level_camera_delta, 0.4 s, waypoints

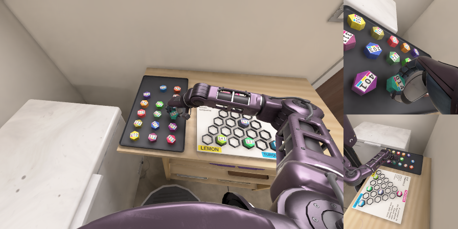R 11 497 353, 0 100 0, -82 0 57, 31, tips 13 18 104, 20 62 105, 5 62 105, -8 34 52, -17 34 47. Base. Camera 1385, 0 82 57, 100 0 0

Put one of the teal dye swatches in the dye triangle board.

R562462476500511499485t500513497i499492498m500493498r500500497l500500497 B500500500
